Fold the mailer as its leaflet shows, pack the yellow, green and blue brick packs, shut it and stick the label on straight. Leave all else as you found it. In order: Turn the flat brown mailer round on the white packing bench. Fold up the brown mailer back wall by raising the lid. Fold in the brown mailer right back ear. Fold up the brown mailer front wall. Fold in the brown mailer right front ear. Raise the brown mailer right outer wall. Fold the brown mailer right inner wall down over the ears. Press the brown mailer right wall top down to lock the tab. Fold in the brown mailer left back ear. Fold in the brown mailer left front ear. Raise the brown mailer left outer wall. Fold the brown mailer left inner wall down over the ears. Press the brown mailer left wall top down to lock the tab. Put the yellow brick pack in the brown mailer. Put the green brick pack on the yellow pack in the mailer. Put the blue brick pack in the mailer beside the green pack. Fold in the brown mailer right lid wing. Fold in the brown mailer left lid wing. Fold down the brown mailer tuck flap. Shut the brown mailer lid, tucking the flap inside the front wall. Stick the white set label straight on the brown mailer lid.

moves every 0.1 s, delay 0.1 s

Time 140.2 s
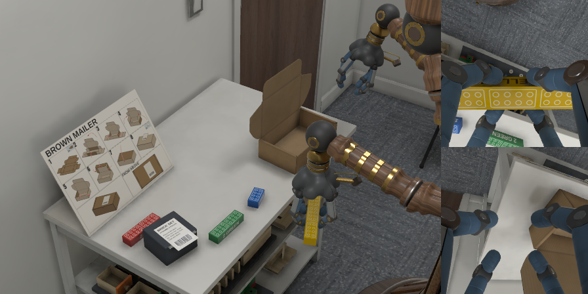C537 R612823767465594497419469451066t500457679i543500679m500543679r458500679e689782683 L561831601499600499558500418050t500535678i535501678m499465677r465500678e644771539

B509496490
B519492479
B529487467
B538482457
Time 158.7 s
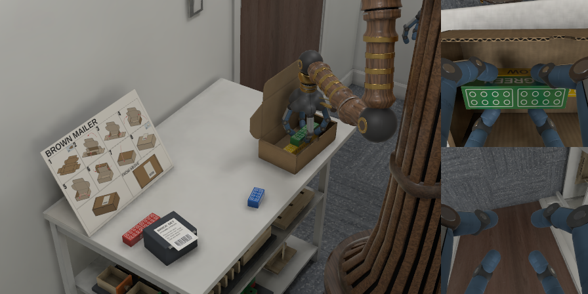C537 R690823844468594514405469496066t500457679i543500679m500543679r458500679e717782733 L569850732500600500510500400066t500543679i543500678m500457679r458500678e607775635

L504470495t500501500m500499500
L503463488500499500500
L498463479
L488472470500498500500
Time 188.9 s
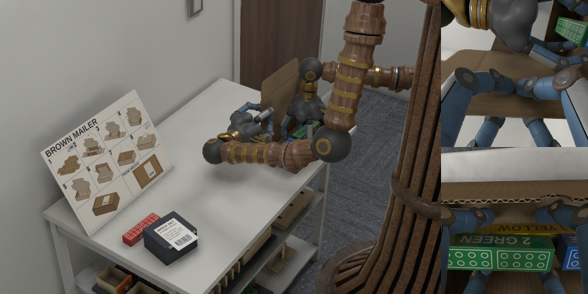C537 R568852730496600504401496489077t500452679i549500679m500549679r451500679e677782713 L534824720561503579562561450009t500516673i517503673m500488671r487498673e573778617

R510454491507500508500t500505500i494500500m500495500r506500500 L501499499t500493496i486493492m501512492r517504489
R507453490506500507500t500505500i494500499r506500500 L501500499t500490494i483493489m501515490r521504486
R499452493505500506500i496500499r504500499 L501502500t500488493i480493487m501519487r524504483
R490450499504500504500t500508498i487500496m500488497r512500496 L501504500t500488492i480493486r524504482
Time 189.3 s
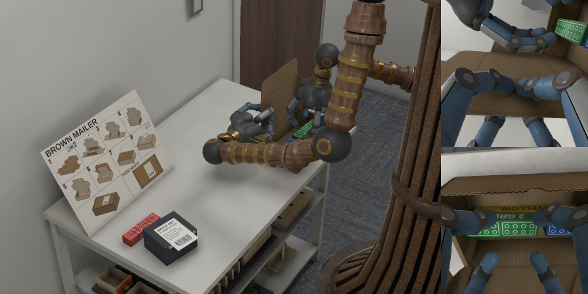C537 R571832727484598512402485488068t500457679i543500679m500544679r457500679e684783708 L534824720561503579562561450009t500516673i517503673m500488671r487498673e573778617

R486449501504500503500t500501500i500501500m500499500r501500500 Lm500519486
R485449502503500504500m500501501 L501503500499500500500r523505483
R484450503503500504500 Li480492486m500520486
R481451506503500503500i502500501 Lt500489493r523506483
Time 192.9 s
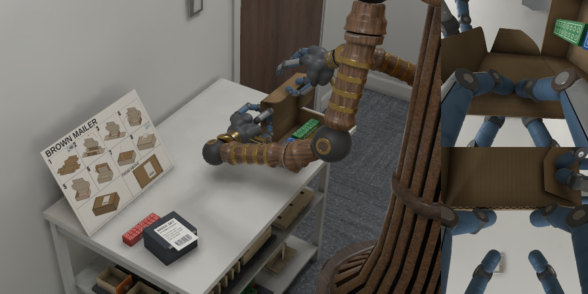C537 R553796731436561546424444468068t500455680i543498679m500542679r458500679e697785700 L534824720561503579562561450008t500515673i517502673m500487671r488497673e573778618

R494515506491501488500t500500501i504500501
R493512506489500486500t500500501i502501501 Lt499491494i480482485
R495507504491499489500t500499500
Rt500500499i501501501
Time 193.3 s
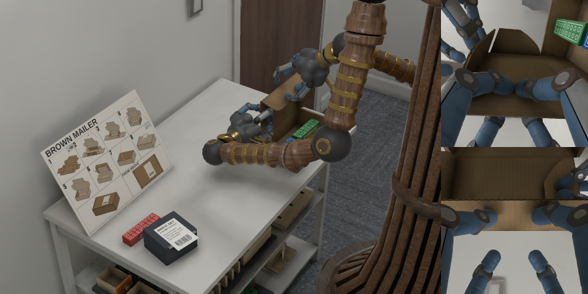C537 R551801733448577538414454475066t500457680i545498680m500542679r458500679e685784707 L534824720561503579562561450009t500515673i517502673m499487671r488497673e573778618

Ri501501500 Lt499491494i481481485m501523483r524514481
R501502499i501501500
Ri501501500
Lt499492495i481486487m501521485r523509482
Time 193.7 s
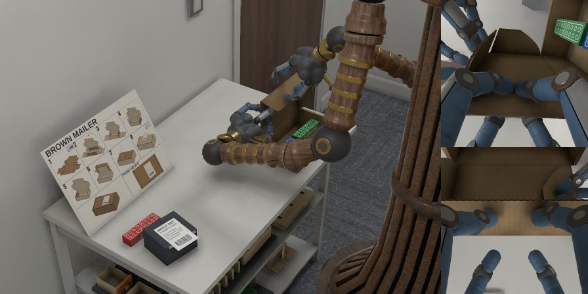C537 R551802733450579536414456476066t500457679i544499679m500542679r458500679e684783708 L534824720561503579562561450009t500515673i517502673m499487671r488497673e573778618

R500501501500501499500 L502503498500498501500t500496498i492496496m501510494r510504494
R500501501499501499500t500500501i500501500 L503503496501496503500t500501500i501500500m500500501r500500501
R499501501499500499500 L503503494502495505500m500499500r499500500
R499501501499500499500 L503503493503495505500t500502500i502501500m500499499r498501499
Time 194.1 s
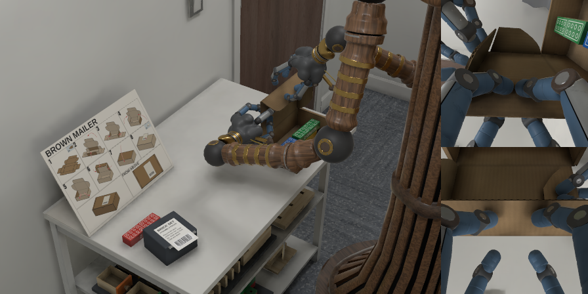C537 R551802733451580536413457476065t500458679i543500679m500542679r458500679e683783708 L534825719557504582562564454013t500516673i518502673m500484673r487496674e576778616

R500501500499500498500i499500500 L503502493503495505500t500502500i503500500m500500499r498501499
R500502500499500498500 L503502493503495505500t500504500i504500500m500498499r497502500
R500502500499500499500 L502501492502497504500t500516503i514499503m500486503r482504503
R500501501499500499500 L501500491t500527505i521499505m501475504r471505504
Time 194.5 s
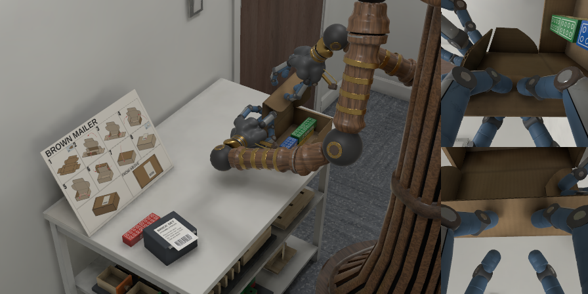C537 R551802733453581534412459477065t500458679i542500679m500542679r458500679e681783709 L534826717552504585560569460021t500520673i521502673m498480674r482495674e581778612

R500501501499500498500 L500500490t500524504i522498504m502472504r469506503
R500501501499500498500t500499500 L499500491t500510502i518498503m501486503r484502502
R500501501498500499500 L497499491t500500501i514497502m500497501r497500501
R500502501498500499500t500499500 L496498490500500499500i511497502r504499501
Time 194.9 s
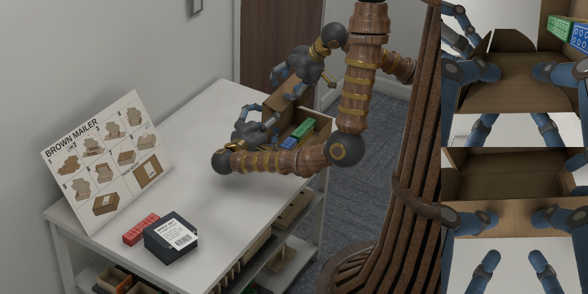C537 R551802733455583533411461477065t500458679i542501678m500542679r458500679e679782711 L534826713552504585560570461070t500545678i544501678m500455678r453501678e581777611

R500502500499500499500 L493499488i506498501m500502500
R500501500499500498500i501499501 L490500486i499500500
L486500481499500499500i494501500
R500501501499500499500t500499500i502499501 L481499477t500499500i498501500r501500500e486496495
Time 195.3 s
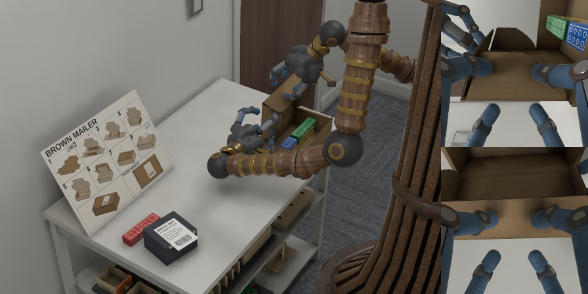C537 R550803733457585531410463478065t500458679i541500679m500542679r458500679e677782712 L530826708552503586560569461066t500543679i550499679m500457678r457500679e579777610

R501502501499501498500 L477499480500501503500t500493500i494500500m500506501r507500500e479495496
R501502501499501498500 L473501488500502509500t500488500i490500500m500511501r512500500e473494499
R500501501499500499500i503499501 L473502503499503513500t500488500i487500500m500512500r512500500
R500501501499500499500 L475502516499504516500t500489500i487500500m500513500r513500500
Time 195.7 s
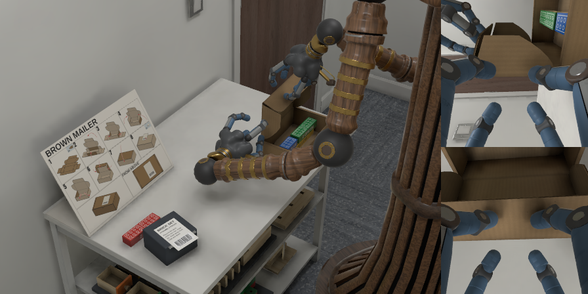C537 R550803733459586530409464479066t500457679i541500679m500542679r458500679e675782713 L519826700553508584554573459050t500534679i542500679m500464680r465500679e568774609

R501502501499500498500t500501500 L478502523499504518500t500495500i486500500m500506500r506500500
R501501501499500498500i504499501 L479502524499504519500t500496500i493500500m500506500r505500500
R500501501499500498500 L481503524499504518500i493500499
Ri503498501 L485504525500504518500t500496498i495500497m500506497r506500497
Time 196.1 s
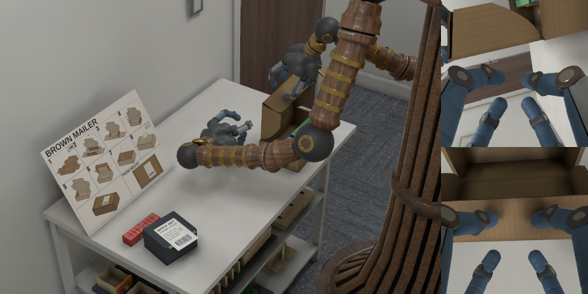C537 R550803734461588528408466479065t500458679i542501679m500542679r458500679e674781714 L508828710555523580530584454033t500526679i528500680m500473680r474500679e555772613

R501501500499500499500 L492506527500505518500t500499500i497500500m500501500r501500500
R501501500499500498500 L500507528500506518500i499500500
R501501500499500498500i503499502 L509510529500508517500t500501501m500499501r498500501
R500501500499500498500 L516512530500509516500t500501500
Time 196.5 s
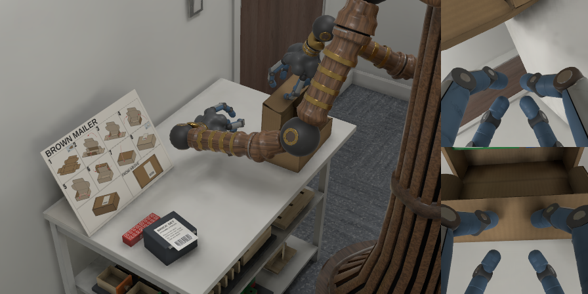C537 R550803734464589526407468480065t500458679i542500679m500542679r458500679e672780715 L506833723555540573500588453030t500524679i525500679m500475679r475500679e549771617

L520513531500509515500
R500501500499500499500 L522513531500510515500
R500501500499500498500 L522513531500510516500
R500501501499500498500 L522513530500510516500
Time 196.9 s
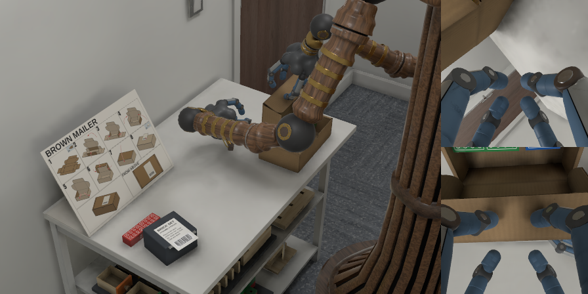C537 R550804734465591524407470480065t500458679i542499679m500542679r458500679e670780716 L513839735556551565476586454030t500525679i525500679m500475679r475500679e547771622

R500501501499500498500i503500501 L522513530500510515500
R501502500 L521513531500510515500
R501502500499500499500 L523513531500509515500
R501502500499500498500 L525513529501509514500
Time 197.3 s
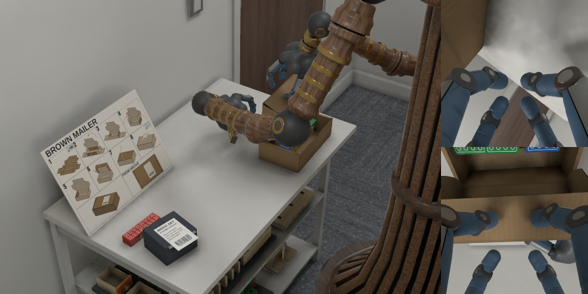C537 R550804734467592523406472481065t500458679i542500679m500542679r458500679e669779717 L522845748553563557451577460030t500525679i525500679m500475679r475500679e544772629

R504503498499501497500i504500501 L528512521501507510500
R508506494497501496500 L530511511500503505500
R511509492496500494500 L526507501500500502500
R511510492495500492500 L519502494
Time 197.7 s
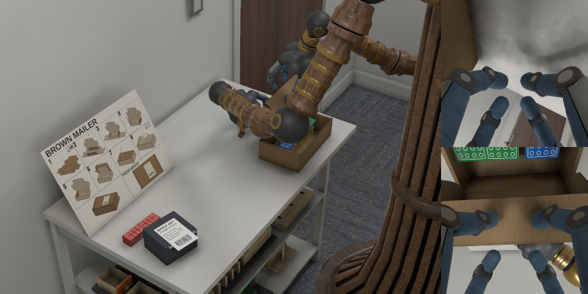C537 R552805733472594519405475482065t500458679i541500678m500542679r458500679e668779717 L533851756550569552439571465030t500525679i525500679m500475679r475500679e548774631

R511512492494500491500i506499502 L510499493
R511515492494500492500 L504499497
R512517492496500494500 L502499499
R513519492498500496500
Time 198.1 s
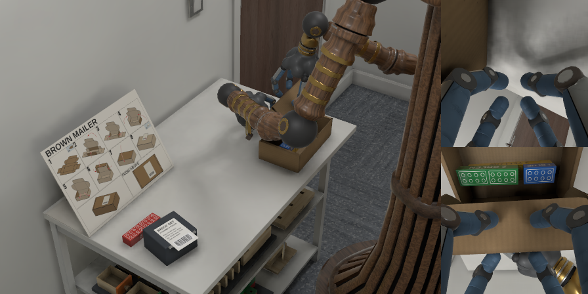C537 R557810729483598511403485483065t500458679i541498678m500542679r458500679e666778718 L537851754549569553439571465030t500525679i524500679m500475679r475500679e550774629

R514520491501500499500i505503503
R515520490504501504500
R514520489507501508500 Li501500501
R514519489509501511500i501506501
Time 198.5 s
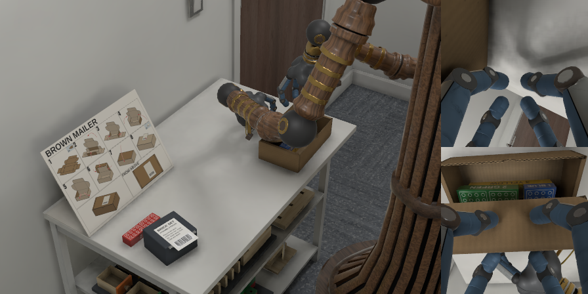C537 R563817725481598512403484483065t500458679i546496680m500542679r458500679e677782712 L537851754549569553439571465030t500525679i524500678m500475679r475500679e550774629

R514519490510501512500i499507501 Li502499501
R514519490510501512500i498508500
R513520490510501512500i497508500
R512520491509501511500i497508499
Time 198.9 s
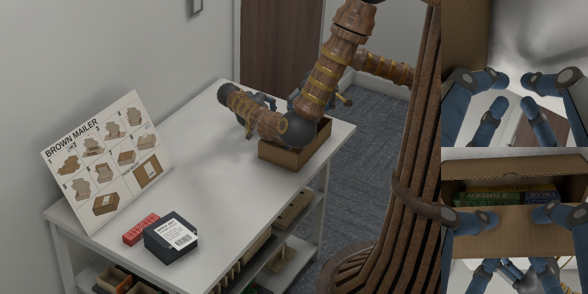C537 R568825721466591524407470480065t500458679i546498680m500542679r457501679e696785700 L537851754550569553439571465030t500525679i524501679m500475679r475500679e550774629

R508515494506500507500i496507499
R504507497i496506499 Li503498500
Ri495505498r502497499
R501502500500501501500m502499499r503497499
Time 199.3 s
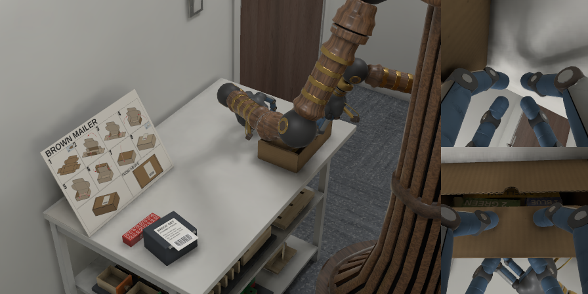C537 R570829719459586530409464478066t500458679i545501680m499543679r456502679e702785697 L537851754549569553439571465030t500525679i524500679m500475679r475500679e550774629

Ri495504498
Ri494504498m502498499r504496499 Li503499501
Ri493503498
R498496503498499498500m503498500
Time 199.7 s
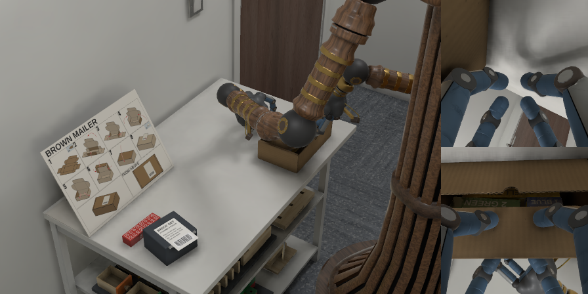C537 R570829719458585531410463478066t500458679i545501680m499543679r456502679e703785696 L537851754550569553439571465030t500525679i524500678m500475679r475500679e550774629

R493489506496497495500i492503498r505495499
R489484509494498493500m503498500r505496499
R487483511494500492500i492503498r505497499 Li503499501
R486484512494501491500i491503498
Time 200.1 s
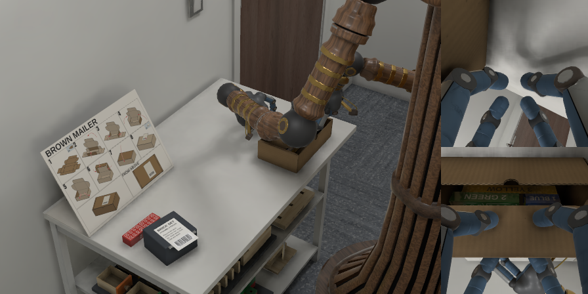C537 R567824720464590523408469476065t500458679i545500679m501542679r457498679e692784703 L537851754549569553439571465030t500525679i524500678m500475679r475500679e550774629

R486485512494501490500i490503497r504499499
R485485513494501491500m500499500r503500499 Li505499502
R485485513496501493500i489504497m499500500
R486485513498501496500r502501499 Li506499502
